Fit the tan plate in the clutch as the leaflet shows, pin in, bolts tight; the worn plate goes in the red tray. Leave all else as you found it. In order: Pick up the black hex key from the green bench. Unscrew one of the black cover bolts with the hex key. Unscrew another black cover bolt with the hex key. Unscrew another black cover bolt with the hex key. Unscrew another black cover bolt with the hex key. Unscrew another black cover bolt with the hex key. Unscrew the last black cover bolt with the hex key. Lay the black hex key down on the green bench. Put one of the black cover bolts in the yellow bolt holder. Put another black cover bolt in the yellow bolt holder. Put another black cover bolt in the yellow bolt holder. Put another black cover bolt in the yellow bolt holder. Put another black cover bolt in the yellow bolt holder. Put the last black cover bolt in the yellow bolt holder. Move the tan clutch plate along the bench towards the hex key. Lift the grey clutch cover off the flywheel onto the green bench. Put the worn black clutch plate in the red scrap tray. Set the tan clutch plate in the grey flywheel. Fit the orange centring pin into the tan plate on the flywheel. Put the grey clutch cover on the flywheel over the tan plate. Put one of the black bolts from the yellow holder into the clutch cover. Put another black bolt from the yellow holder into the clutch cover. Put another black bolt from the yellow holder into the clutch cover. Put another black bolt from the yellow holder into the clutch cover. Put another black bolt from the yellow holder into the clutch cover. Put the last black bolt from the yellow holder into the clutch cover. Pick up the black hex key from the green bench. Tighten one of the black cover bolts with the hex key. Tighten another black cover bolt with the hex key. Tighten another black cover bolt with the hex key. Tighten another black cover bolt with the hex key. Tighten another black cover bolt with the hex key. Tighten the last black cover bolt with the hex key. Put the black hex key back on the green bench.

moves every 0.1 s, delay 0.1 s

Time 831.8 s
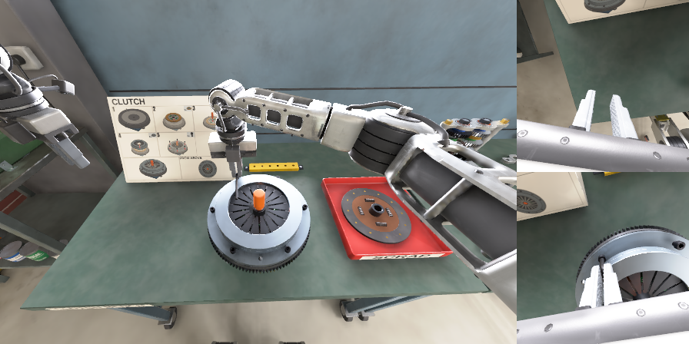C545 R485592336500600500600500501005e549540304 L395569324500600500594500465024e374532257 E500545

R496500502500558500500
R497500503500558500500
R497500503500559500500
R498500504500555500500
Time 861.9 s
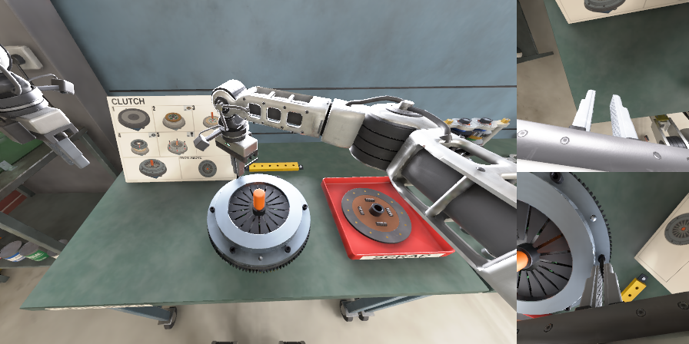C545 R486593339500600500441500581005e549538304 L395569324500600500594500465024e374532257 E500545

R501501497500554500500
R500501496500555500500
R499501497500555501500
R499501497500554500500e500507499
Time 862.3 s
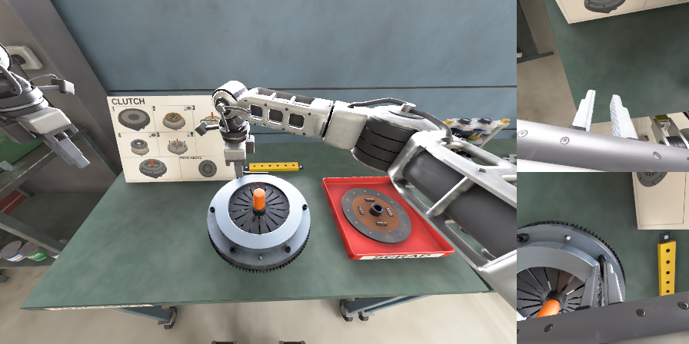C545 R487593338500600500519500598005e550539304 L395569324500600500594500465024e374532257 E500545

R498501497500554500500
R497501497500555500500
R497500498500555501500
R497500499500551501500
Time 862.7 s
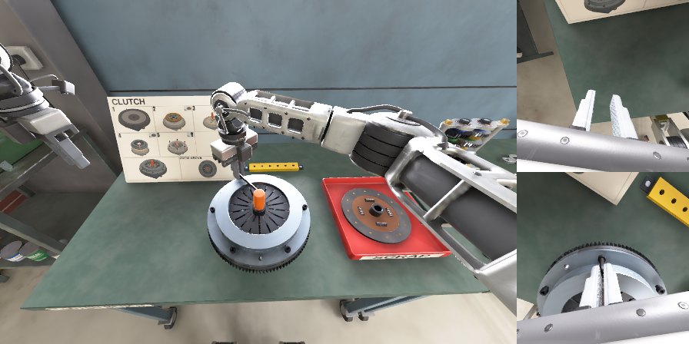C545 R486593336500600500585499552005e550542304 L395569324500600500594500465024e374532257 E500545

R497500499499539500500
R498500500500528500500
R498500500500523500500
R498500500500522500500
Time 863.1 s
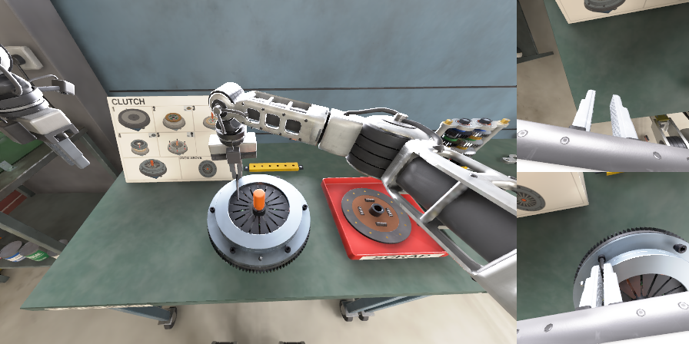C545 R485593336500600500600500504005e549542303 L395569324500600500594500465024e374532257 E500545

R498500500500522500500
R499500500500520501500
R499498500
R500495500500501500500
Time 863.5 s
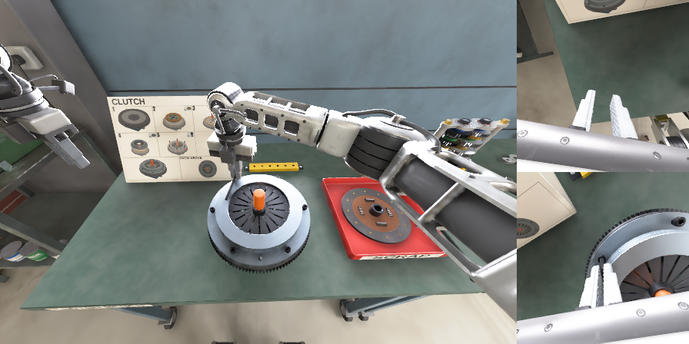C545 R484593336500600500596500472005e548543303 L395569324500600500594500465024e374532257 E500545

R500493500500498500500
R501495500500487500500
R502498500500466500500
R503500500500450500500
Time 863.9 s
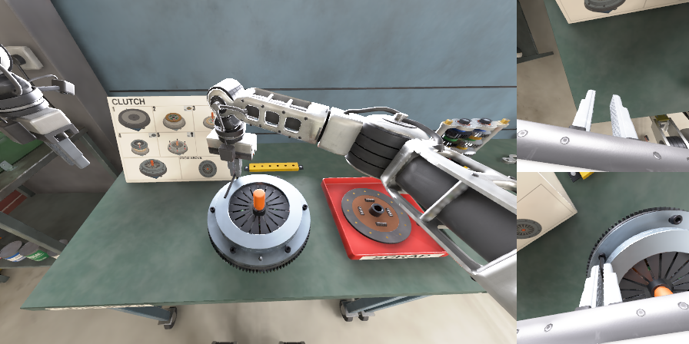C545 R485591336500600500599500485005e549541304 L395569324500600500594500465024e374532257 E500545

R504500501500445500500
R504500502500444500500
R503501502501444500500
R502501502500444500500
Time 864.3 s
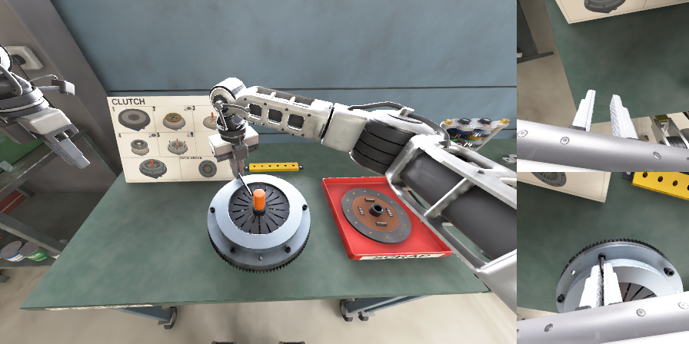C545 R486591337500600500578500563005e550540304 L395569324500600500594500465024e374532257 E500545

R501500503500444500500
R500500503500444500500
R500500503500443500500
R500500503500443500500
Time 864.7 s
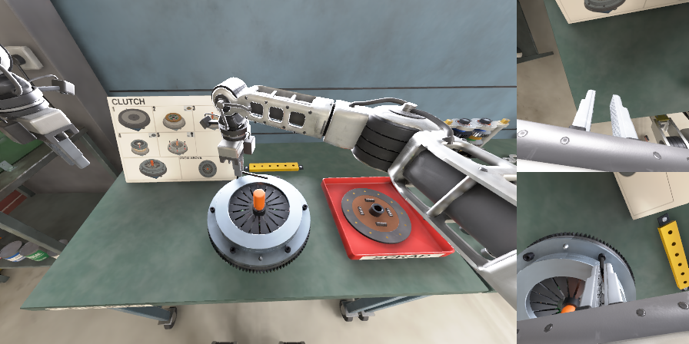C545 R487591338500600500515500599005e550539304 L395569324500600500594500465024e374532257 E500545

R499501503500444500500
R498501503500444500500
R498500503500444500500
R498500502500444500500
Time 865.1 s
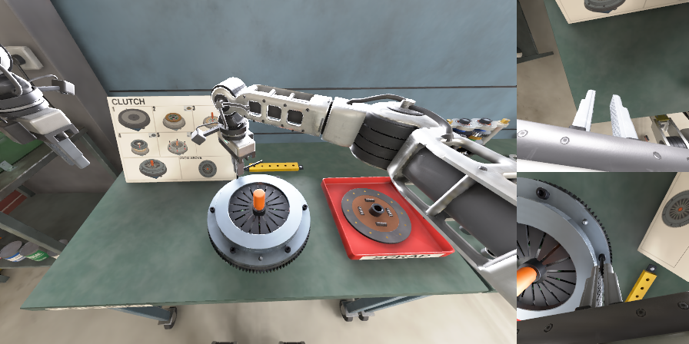C545 R486592339500600500427500569005e548537304 L395569324500600500594500465024e374532257 E500545

R497500501500443500500
R496500501500443500500
R496500500501444500500
R497500499500444501500
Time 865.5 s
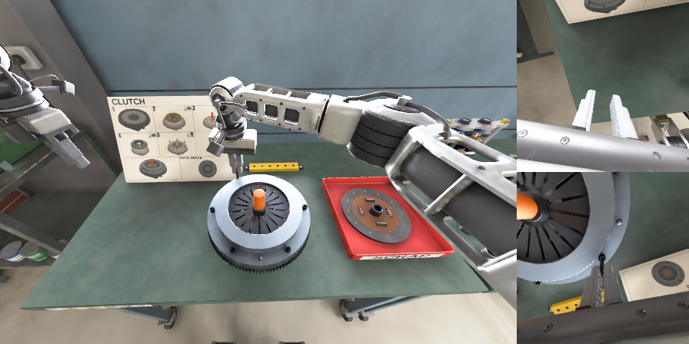C545 R485592340500600500400500490005e547536304 L395569324500600500594500465024e374532257 E500545

R498501499500444500500
R498501499500454500500
R499500499500476500500
hold
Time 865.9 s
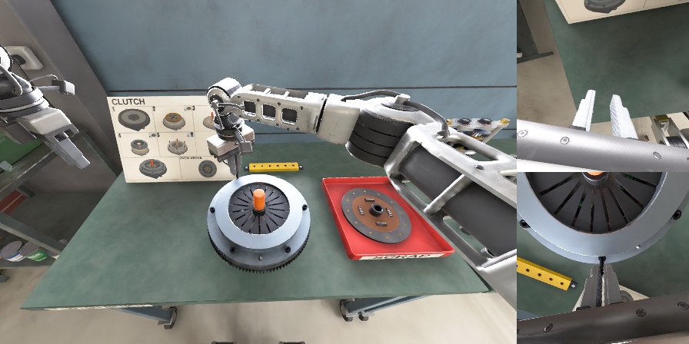C545 R484592339500600500432500427005e546536304 L395569324500600500594500465024e374532257 E500545

hold
hold
R500502500500502500500
R500503500500504500500
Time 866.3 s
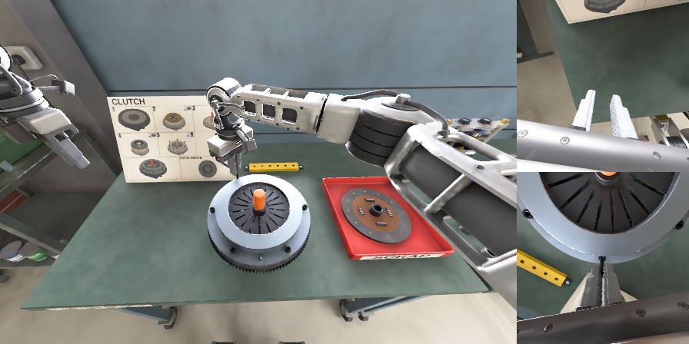C545 R484592339500600500432500426005e546536304 L395569324500600500594500465024e374532257 E500545

R500503500500505500500
R500503500500506500500
R501502501500514500500
R501501501500522500500
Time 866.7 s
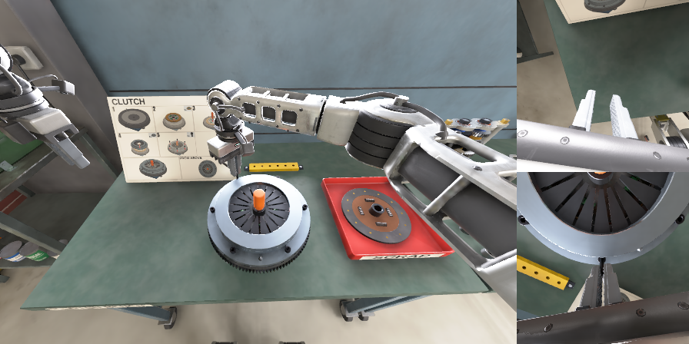C545 R484593339500600500426500433005e546536304 L395569324500600500594500465024e374532257 E500545

R501500501500526500500e500504500
R502500501500527500500
R502500501500527500500
R502500500500527500500
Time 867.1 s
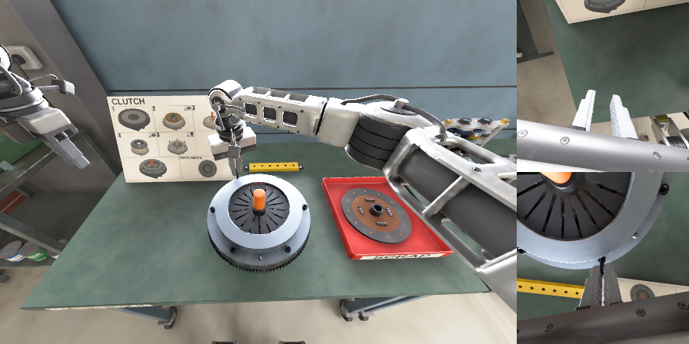C545 R484593340500600500404500471005e547537304 L395569324500600500594500465024e374532257 E500545

R502500500500527500500
R502500500500527500500
R502500500500527500500
R501500500500526499500
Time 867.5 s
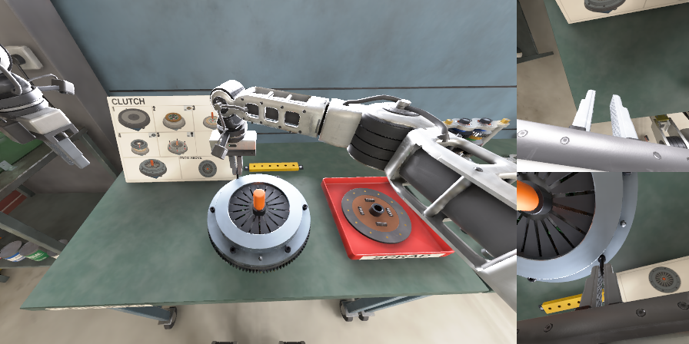C545 R485593340500600500401500512005e548538304 L395569324500600500594500465024e374532257 E500545

R501500500500526499500
R502500499500527500500
R502500499500527501500
R501500499500527500500
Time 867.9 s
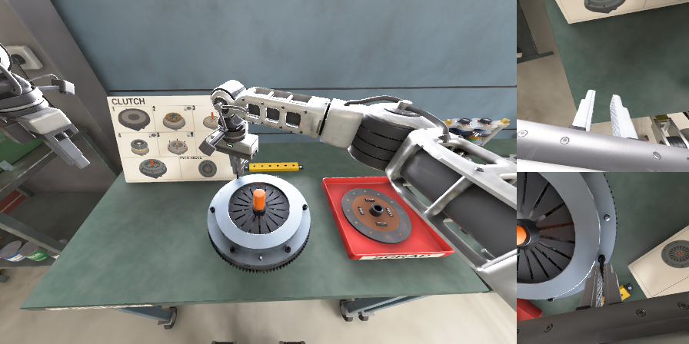C545 R486593339500600500411500546005e548538304 L395569324500600500594500465024e374532257 E500545

R501500499499527499500
R501500499499527500500
R501500499500527500500
R501500498500526500500
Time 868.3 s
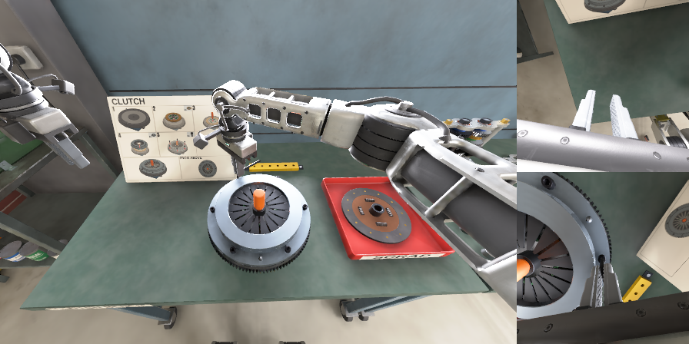C545 R486593339500600500437500578005e549538304 L395569324500600500594500465024e374532257 E500545

R501500498500526500500
R501500498500527500500
R500500498499527500500
R500500498499527500500e501505499
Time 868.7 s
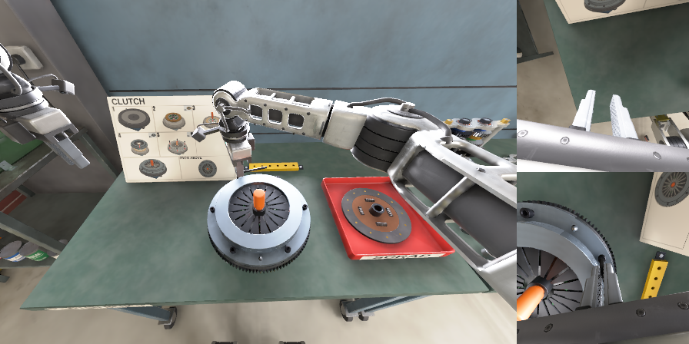C545 R487593338500600500473500596005e550539304 L395569324500600500594500465024e374532257 E500545

R500500498500527500500
R500500498500527500500
R500500498500527500500
R500500498500527500500
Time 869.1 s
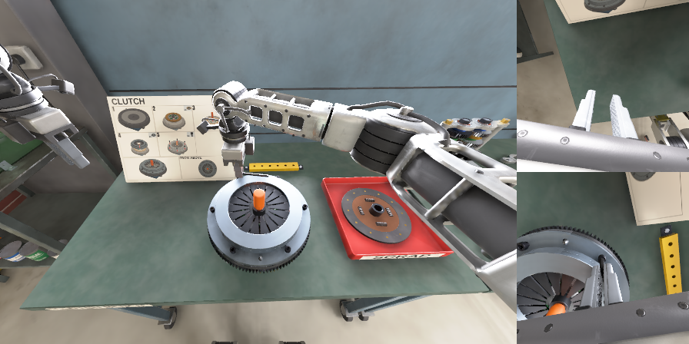C545 R487593338500600500519500598005e550540304 L395569324500600500594500465024e374532257 E500545

R499500498500527500500
R499500498499527500500
R499500498500526500500
R499500498500526500500
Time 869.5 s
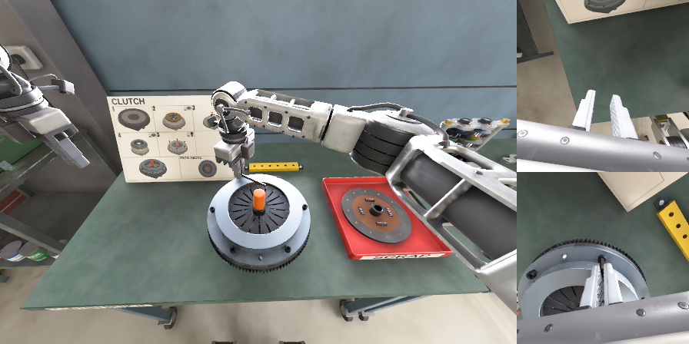C545 R486593337501600500556500583005e550541304 L395569324500600500594500465024e374532257 E500545

R499500499500527501500
R499500499499527501500
R499500499500527500500
R499500499500528500500
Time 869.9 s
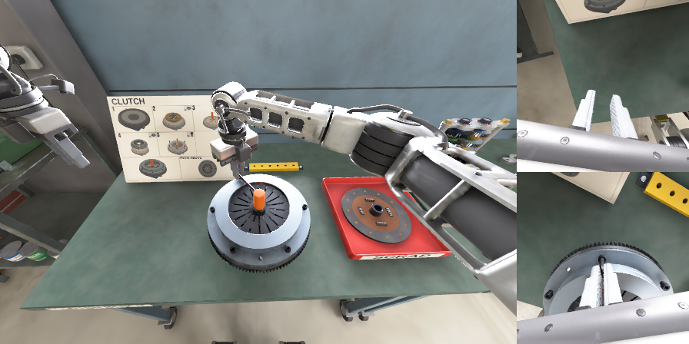C545 R486593336500600500584500554005e550541304 L395569324500600500594500465024e374532257 E500545

R499500499500528500500
R499500499500527500500
R500500500500493500500
R501500500
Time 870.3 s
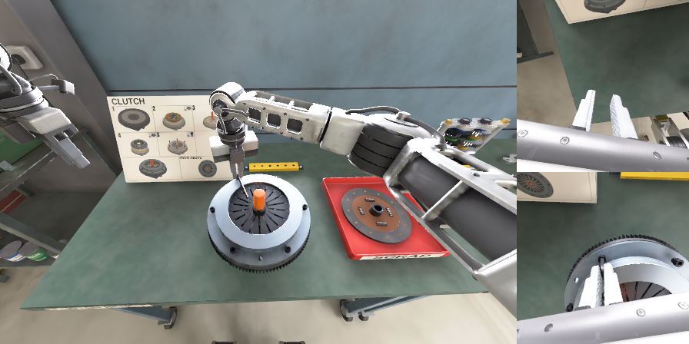C545 R485593336500600500596500529006e549542303 L395569324500600500594500465024e374532257 E500545

hold
hold
hold
R501500500500487500500
R502500501500473500500
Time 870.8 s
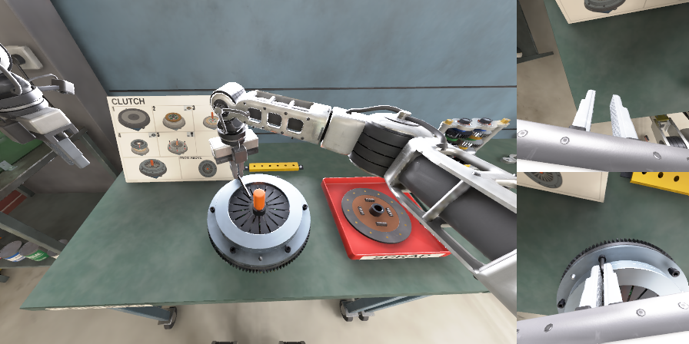C545 R486593336500600500590500544005e550541304 L395569324500600500594500465024e374532257 E500545

R502500501500467500500
R502499501501469500500
R501495501501482500500
R501492501500493500500
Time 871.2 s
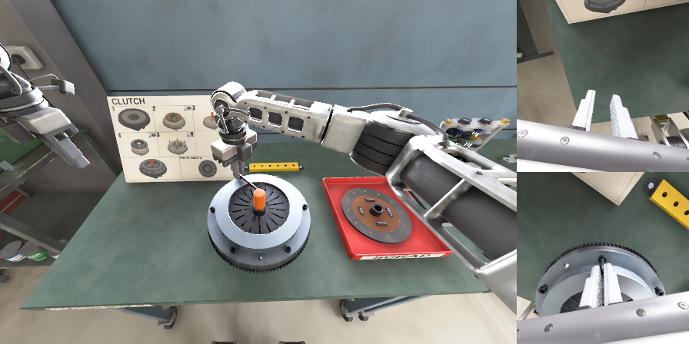C545 R486593337500600500563500577005e550540304 L395569324500600500594500465024e374532257 E500545

R501492501500484500500
R501498501500467500500
R501501503500459500500
R500501503500458500500
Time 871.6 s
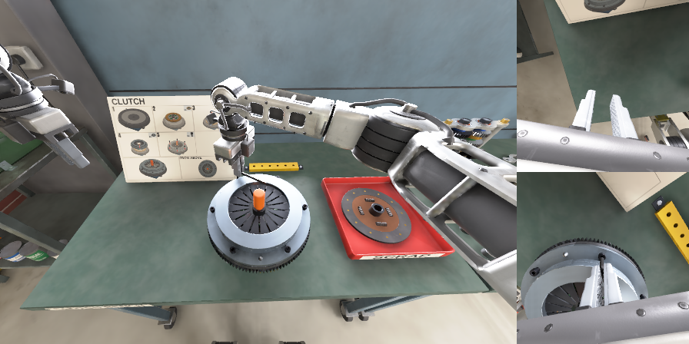C545 R487591337500600500533500594005e550539304 L395569324500600500594500465024e374532257 E500545

R500501502500457500500
R499501502500460500500
R500501502500475500500
hold
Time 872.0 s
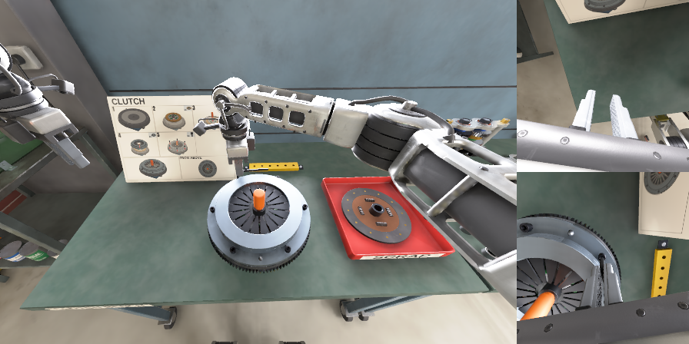C545 R487591338500600500475500597005e550538304 L395569324500600500594500465024e374532257 E500545

hold
R500500500500500500500
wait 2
R499502500500498500500
R499504500500496500500
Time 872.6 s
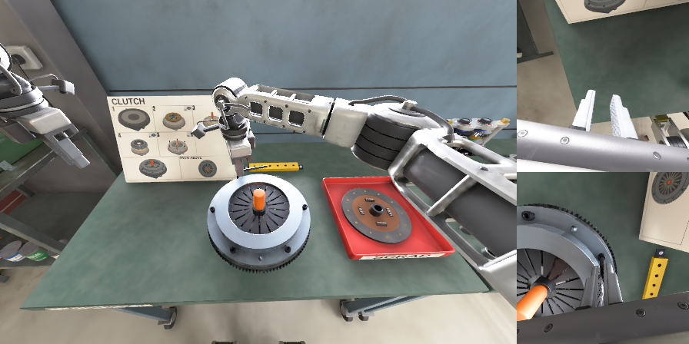C545 R487592339500600500471500596005e550538304 L395569324500600500594500465024e374532257 E500545

R500504500500495500500
R500503500500495501500
R500503500500497500500
R500500500500499500500
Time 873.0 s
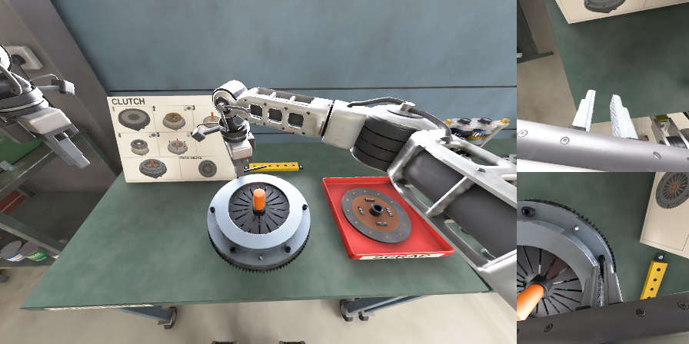C545 R487593338500600500465500593005e550539304 L395569324500600500594500465024e374532257 E500545

hold
hold
R500500500500511500500
R500500499500523500500
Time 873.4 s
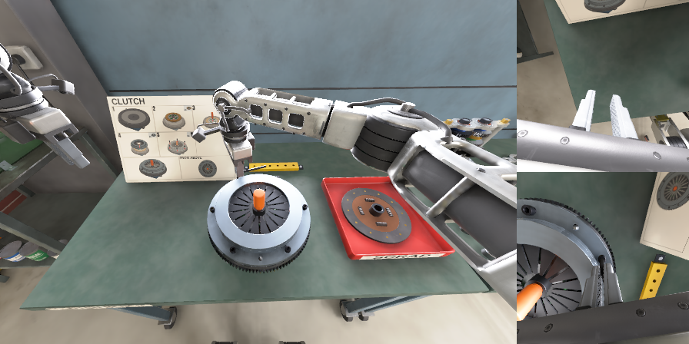C545 R487593338500600500466500594005e550539304 L395569324500600500594500465024e374532257 E500545

R500500498500527500500
R500500498500527500500
R500500498500521500500
R500500499500514501500
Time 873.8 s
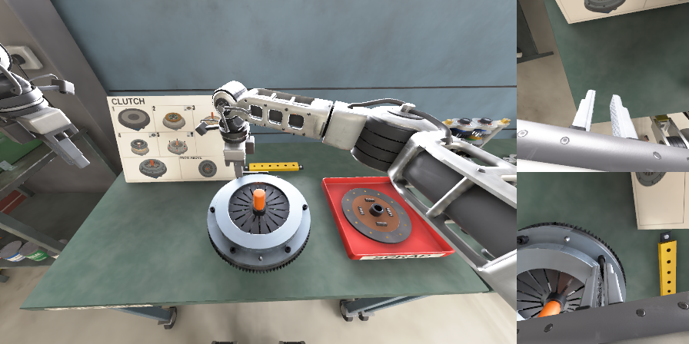C545 R487593338500600500506500600005e550539304 L395569324500600500594500465024e374532257 E500545

R500500500500494500500
hold
hold
hold
